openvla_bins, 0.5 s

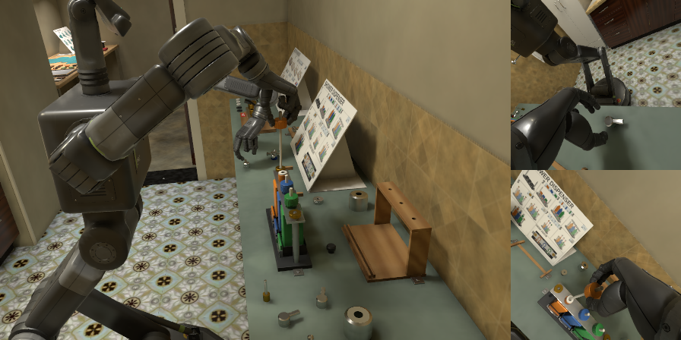R 63 -128 1039, 6 90 43, 94 -20 27, 26, tips 15 26 124, 24 66 125, 7 67 126, -10 43 55, -22 42 51. L -29 -59 1495, 7 90 43, 77 -32 55, 46, tips 15 -17 124, 24 -77 126, 6 -77 125, -10 -40 66, -21 -39 60. Base. Camera 1470, -7 -90 -43

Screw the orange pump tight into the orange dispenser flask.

129 134 132 127 128 125 27 128 128 128 128 128 128 128 128 128 128 128 128 128 128 128 128 128 128 128 128 128 123 128 128 128 128 128 128 128 128 128 128 128 128 128 128 128 128 128 128
